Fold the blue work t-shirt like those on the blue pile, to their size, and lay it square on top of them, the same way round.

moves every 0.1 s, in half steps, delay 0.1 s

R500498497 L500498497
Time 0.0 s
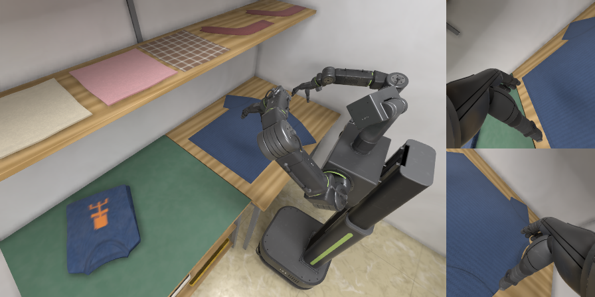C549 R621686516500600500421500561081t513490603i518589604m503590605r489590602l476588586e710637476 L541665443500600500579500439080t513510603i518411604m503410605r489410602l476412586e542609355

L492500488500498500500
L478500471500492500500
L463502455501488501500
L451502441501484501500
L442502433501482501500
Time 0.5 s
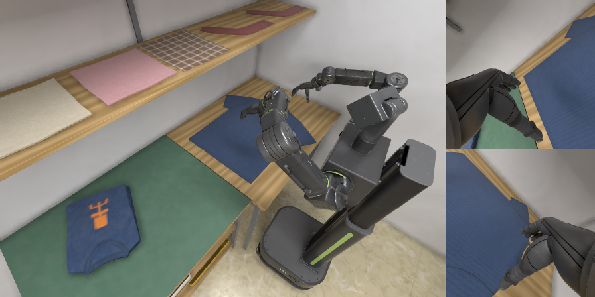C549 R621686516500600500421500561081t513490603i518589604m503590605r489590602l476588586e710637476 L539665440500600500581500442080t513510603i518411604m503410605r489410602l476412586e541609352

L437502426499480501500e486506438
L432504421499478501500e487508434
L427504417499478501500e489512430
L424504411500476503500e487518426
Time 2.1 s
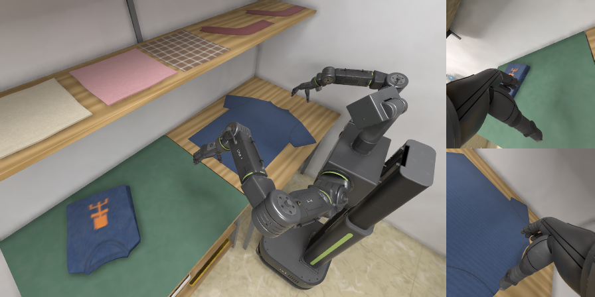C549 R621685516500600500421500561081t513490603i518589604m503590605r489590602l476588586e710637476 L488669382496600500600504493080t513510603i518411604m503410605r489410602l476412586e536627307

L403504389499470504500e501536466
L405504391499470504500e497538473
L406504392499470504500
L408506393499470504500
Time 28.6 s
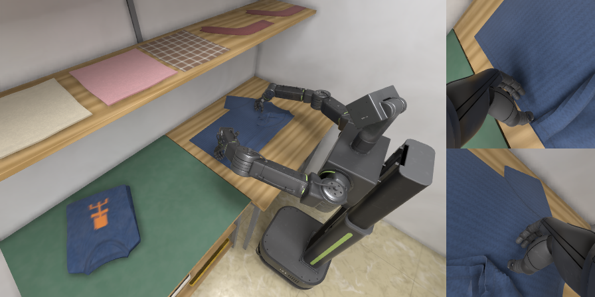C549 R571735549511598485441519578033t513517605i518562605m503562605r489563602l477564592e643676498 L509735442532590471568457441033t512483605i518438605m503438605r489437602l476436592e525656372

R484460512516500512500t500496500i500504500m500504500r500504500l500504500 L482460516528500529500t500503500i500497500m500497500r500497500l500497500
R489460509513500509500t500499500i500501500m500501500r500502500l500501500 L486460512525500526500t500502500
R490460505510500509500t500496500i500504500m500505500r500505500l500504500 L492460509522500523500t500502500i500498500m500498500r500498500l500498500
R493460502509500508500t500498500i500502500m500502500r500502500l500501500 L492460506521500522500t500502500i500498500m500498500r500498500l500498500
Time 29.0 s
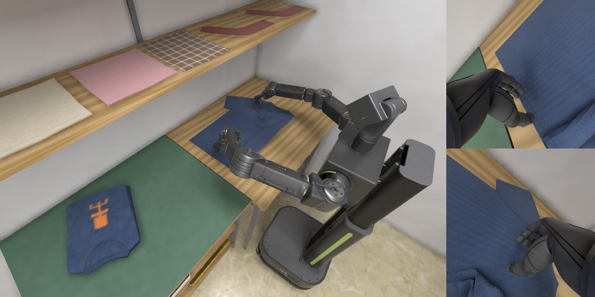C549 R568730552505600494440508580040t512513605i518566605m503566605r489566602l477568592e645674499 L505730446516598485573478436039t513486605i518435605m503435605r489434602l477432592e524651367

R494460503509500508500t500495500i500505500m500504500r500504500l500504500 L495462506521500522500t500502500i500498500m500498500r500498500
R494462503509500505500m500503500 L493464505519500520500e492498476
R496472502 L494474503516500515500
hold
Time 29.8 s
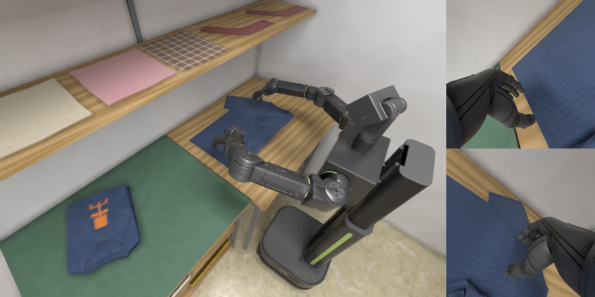C549 R566722554500600500440500580050t512508605i518571605m503571605r489571602l477572592e647672499 L503722448500600500575500434043t513489605i518433605m503432605r489432602l477431592e522649362

hold
hold
R512502484501502501500t500502500i500499500m500499500r500498500l500499500 L519502488t500497500i500502500m500501500r500502500l500502500
R524504471504504501500t501511499i500495500m500497500r500496500l500496500e537498504 L537506477500500503500t501490499i500505500m500503500r500504500l500504500
R538508456504506501500t500504500m500495500r500496500e558494505 L555510467502500504500t500498500i500501500m500502500
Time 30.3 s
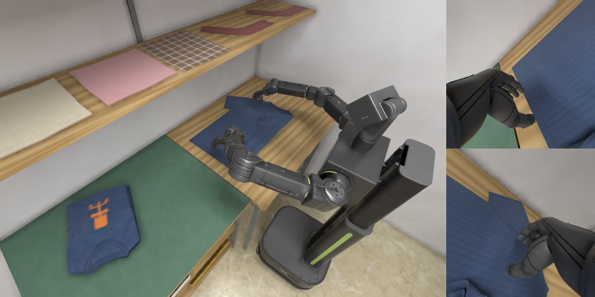C549 R567722553500600500440500580049t512509605i518570605m503570605r489570602l477572592e648672499 L504722448500600500575500434041t513487605i518434605m503433605r489433602l477432592e522648362

R546510450506506503500t501508499i500495499m500496499r500494500l500494500 L566512460503500506500t501488498i500506499m500504499r500505500l500505500
R550514446504508504500t501520495i499488498m500492498 L570514459506500505500t499500500i500503500m500502500r500502500l500502500
R549518444504508504500t500504500i500496500m500496500r500496500l500498500 L573518459506502505500t500497500i500505500m500505500r500505500l500505500
R549522444504510504500t499500501i500497501m500496501r500495500l500497500 L572522460506502505500i500504501r500504500e495508487
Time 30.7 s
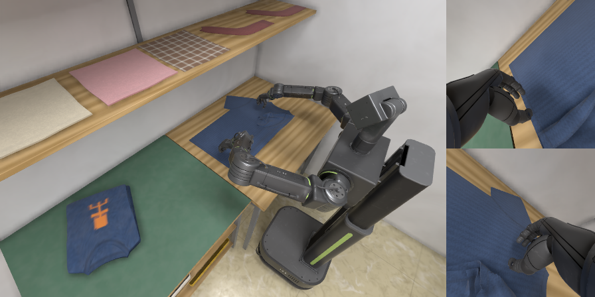C549 R574724546498600504443496582025t513524603i517560604m503563604r489564602l477565592e658671500 L514724442497600502575504434029t513479604i518439605m503437605r489438602l477436592e521648358

R546524447507510504500t499496502i500498501m500497501r500495500l500497500 L571526462506502505500t500498500i500505500m500505500r500505500l500505500
R540526453507510504500t500501501i500496500m500495500r500495500 L562528465506500505500t500497500i500505500m500505500r500505500l500504500
R536530457507510504500t500504500i500494500m500495500r500495500l500495500 L555530469506500505500t500497500i500505499m500505500r500505500l500505500
R530530465507510504500t500504500i500495500m500495500r500495500l500496500 L546532474506500505500t500497500i500504500m500505500r500504500
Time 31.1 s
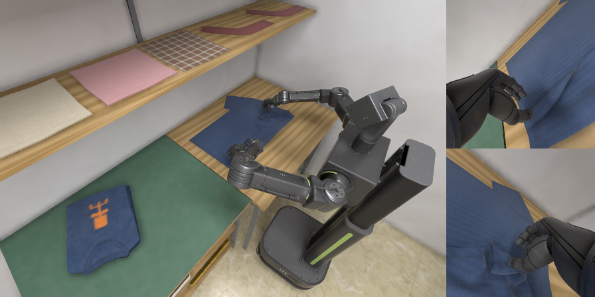C549 R581728538496600508448491585023t513522605i517557605m503559605r489558602l477562592e667673500 L524728437494600505575508434022t513478604i518444605m503443605r489444602l476442592e521650356

R524532471507510504500t500503500i500496500m500495500r500496500l500496500 L537532477504500504500t500497500m500504500
R517532478506508503500t501509498i500496499m500498499l500495500 L528532482504500504500t500498500i500501500m500501500
R515530484506508503500t502518494i500491497m500495498 L521532486504500504500t501487497i499507498m500503499
R509528487504506504500t500501500i500499500m500499500 L514528491503500506500t499500500i500501500m500501500e500522511
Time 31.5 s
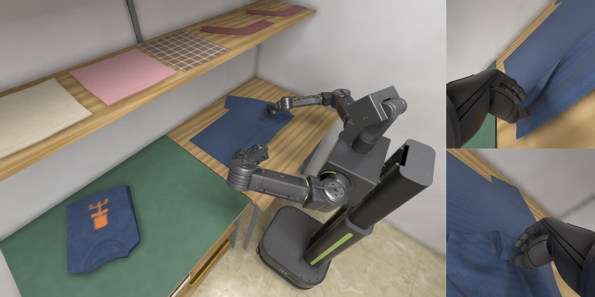C549 R584733534494599512453487587011t513529604i517552605m503554605r489554602l476557592e671674499 L530733434491599508574512434015t513475604i518448605m503446605r489447602l476445592e520655356

R505524491504506504500t500503499i500497500m500498500 L508526494503500506500t500492498i500504499m500503499e500516511
R503522494t499490503i500505502m500501501 L504520496t499505502i500496501m500499501
R501518496 L503518497
R501516499 L501516496i500497501
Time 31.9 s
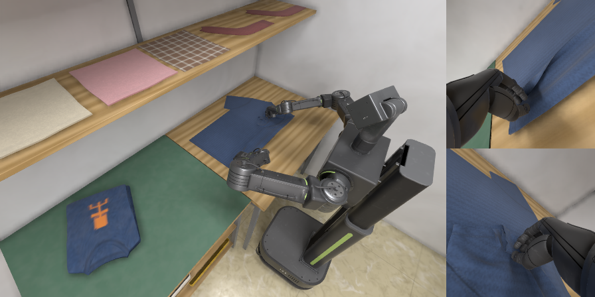C549 R585738534493599514456484588008t513531603i517550605m503552605r489554602l476555592e672676499 L531737433488599509574515434009t513471604i518450605m503448605r489447602l476445592e520658358

R501514499i500501500 L500516497t500502500
R501514499 L500514497
R500512497 L500514497
R500508497
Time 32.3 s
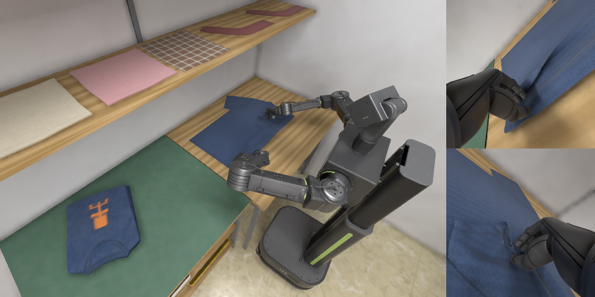C549 R585740534493599514456484588013t513527604i517552605m503553605r489554602l476555592e671677499 L531740433488599509574515434014t512474604i518448606m503447606r489447602l476445592e520660358

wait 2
Rt500499500m500500501
Rr500499500
Ri500501500
Rt500496501i500503500m500503500r500502500l500502500 L500500500t500503501i500497500m500498500r500498500l500498500
R499502501497500497500t500495501i500504500r500503500 L499500501500500497500t500504501
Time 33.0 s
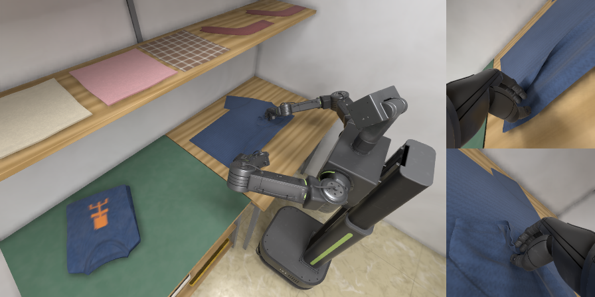C549 R585741533493599514456484588013t513527604i517553605m503553606r489552602l476555592e671678498 L531741433488599509574515434014t513474604i518448606m503447606r489447602l476445592e520661359

R499502504496500496500t500494501i500504500m500504500r500504500l500503500 L497500506498500496500r500498500
R497502506493500496500t499492500i501506500m500506500r500506500l500504500 L495500506497500494500t500507500i500497500m500497500r500496500l500497500
R496502507494500497500i501504500r500503500l500502500 L495500506497500494500t500505500i500499500m500498500r500498500l500499500
R496502507494500497500t499489500i500504500m500507500r500504500l500504500 L495500506497500494500t501509500i500496500m500495500r500495500l500495500
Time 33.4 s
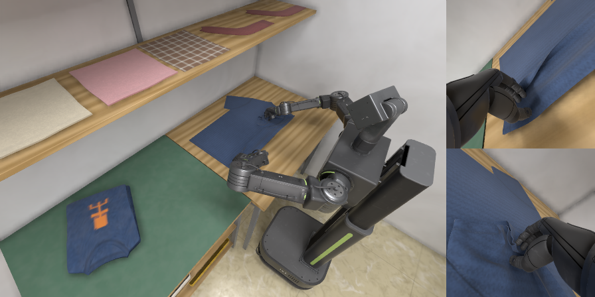C549 R585741534495599512456487589021t513524604i518558605m503557605r489558602l476559592e670677499 L531741434490599508574513434021t512477605i518444606m503444606r489443602l476442592e520660359

R497502506494500497500 L495500506497500494500t501505500i500498500m500498500r500499500l501498500
R497502506t500488500i499503500m501507500r500504500l500505500 L493500505t501509500i500494500m500494500r500495500l501494500
R497502506497500497500t500489500i500503500m500504500l501504499 L493500505497500497500t501506500i500498500m500498500r500498500l500498500
R497500506497500497500t500488500i500504500r500505500l501505499 L494500503497500497500t501509500i500494500m500494500r500494500l500494500
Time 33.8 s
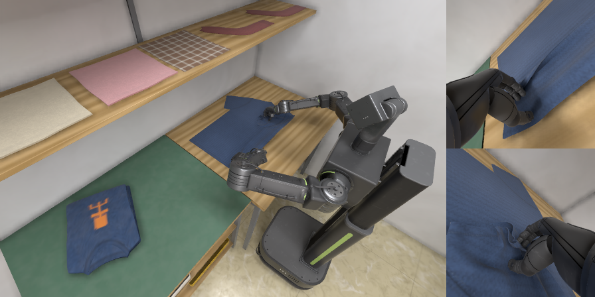C549 R584741535496600509455490589034t512516604i517561605m504565605r489562602l476563592e669677499 L530741435493600507575510434031t512484604i518440606m503440606r489439602l477437592e520660359

R497500506t500488500i500504500m500501500r500504500l500505500 L494500503t501506500i500497500m500498500r500497500l500498500
R497500506t500488500i500504500m500502500r500505500l500505500 L494500503t501509500i500494500m500494500r500494500l500494500
R497502503497500500500t500490500i500504500m500503500r500504500l500504500 L494498503499500499500t500505500i500497500m500497500r500497500l500498500
R497502503t500491500i500505500m500504500r500504500l500504500 L496498504t500508499i500494500m500494500r500494500l500495500
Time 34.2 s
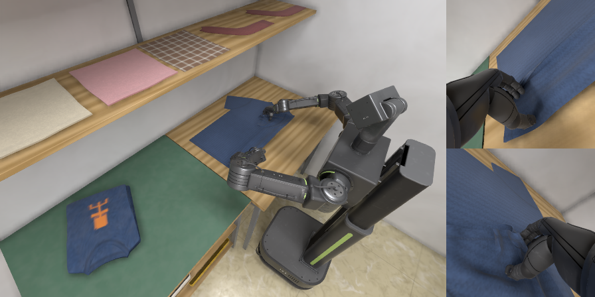C549 R584741537497600507455492589047t512507604i518566605m504567605r489567602l477569592e668677499 L529741436494600505575508434043t513491604i518435606m503435606r489434602l477432592e520659359

R497502503499500499500t501491500i500505500m500505500r500505500l500505500 L496498504499500499500t500505500i500497500m500497500r500497500
R497502506499500499500t501492500i500504500l500502500 L495500506t500507499i500494500m500494500r500495500l500495500
R497502506t501492500i500505500m500505500r500505500l501502500 L493500505499500499500t500502500m500495500r500496500l500496500
R497502506r500504500 L493500505i500495500m500494500r500495500l501498500
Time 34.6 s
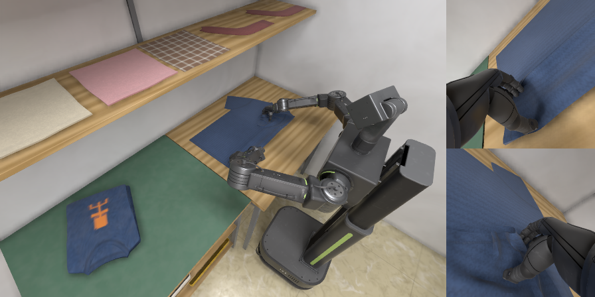C549 R583741538497600506455494589058t513501604i518571605m503572605r489572602l477573592e667677499 L528741437495600504575507434055t513498604i518430606m503430605r489429602l477427592e520659360

R496502504500500500500t500493499i500505500m500505500r500505500l500503499 L494500503500500497500i500496500m500494500r500495500l500496499
R496502504r500504500l500504499 L494500503t500501501i500495500m500493500r500495500l500496498e503494508
R496502504499500499500t500494499i500505500m500505500r500505500l499506498 L494500503t500501501i500497500m500496500r500497500e503494508
R497502503t500495499 L494500503499500499500t500503501i500495500m500496500r500496500l500496498e503496508
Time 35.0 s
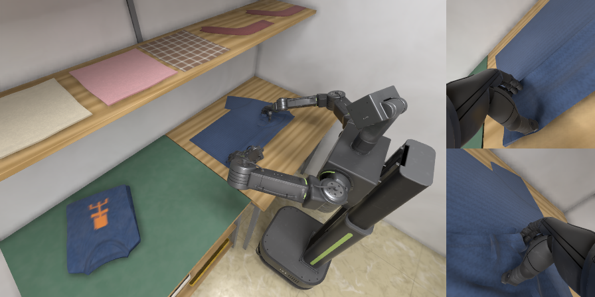C549 R583741539498600505455494589068t513496604i518577605m503577605r489577602l477577591e666677499 L527741437496600504575506434062t513498604i518424606m503423605r489423602l477423591e521659360

R499502504t501495500i500504500m500504500r500503500l500503499e490496502 L494500503t500503500m500498500
R499502504t501495500i500503500m500503500r500503500l500503499 L494500503t500506500i500493500m500496500r500495500l499494498
R497500506i500503500m500503500r500503500 L494500503t500506499i500493499m500496500l499494498
R496500504500500500500t500496499i500504500m500504500r500504500l500503498 L494502503t500506500i500492499m500495500r500495500l499494497
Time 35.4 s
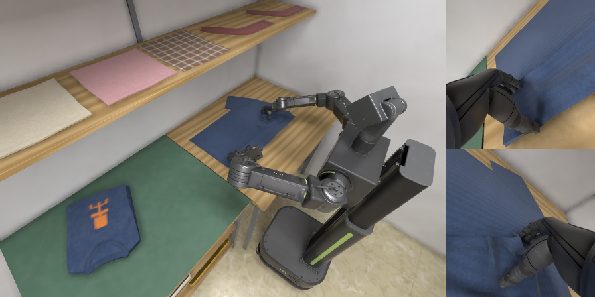C549 R582741540498600504455496589077t513491604i518582605m503581605r489581602l477582589e665677499 L526741438497600503575505434072t513503605i518418606m503419606r489419602l477421590e521658361

R496502504i500504500m500505500r500505500l500504498 L494500503m500496500r500496500l500495497
R497502506t500497499i500504500m500505500r500505500l500504498 L494500503t500503500m500495500r500495500l500496498
R497500506t500496498i500504499m500505500r500505500l499506497 L494500503i500501500l500498499
R497500506 L494500503499500499500i500501500m500496499
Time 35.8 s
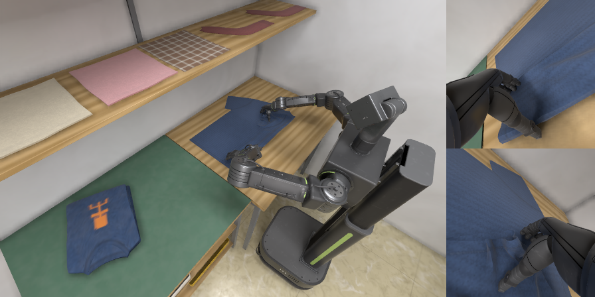C549 R582741541499600504455496589081t513487602i518587605m503587605r489587602l477585587e664677500 L525741439497600503575505434080t513508604i518412605m503414606r489413603l476414587e521658362

R496500504500500500500t500499499l500502499 Ll500499500
Rt500501501m500501500 Lt500501500
Rt500503501 Lm501499500
Rt500504502
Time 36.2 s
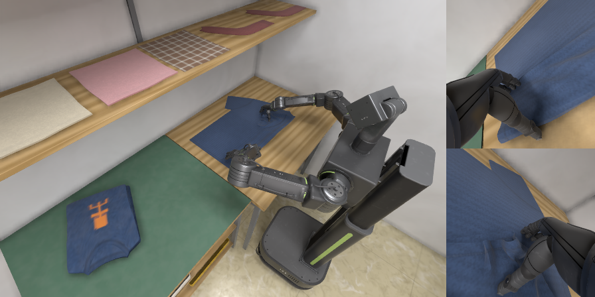C549 R581742542499600503455496589081t513485601i518589604m503589605r489590602l476588586e663677500 L524741440497600502575504434080t513509604i518413605m503411605r489412603l476414587e521658362

Rt500506502
Rt500506502
Rt501507502 Lm500501500
R501500499
Rt501506501
hold
Rt500505501
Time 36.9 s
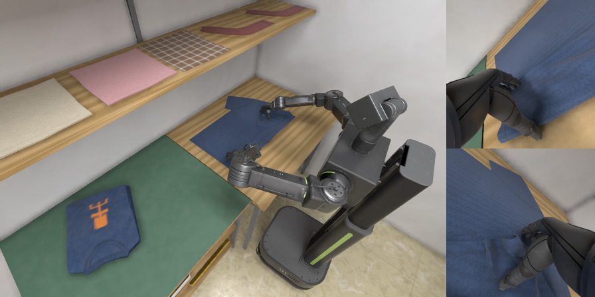C549 R581741542499600503455497589081t513490603i518589604m503589605r489590602l476588586e663677500 L525741440497600503575504434080t513509604i518413605m504412605r489412603l477415587e521658362

Rt500504501
hold
Rt500504501
Rt500503500
Rt500502500
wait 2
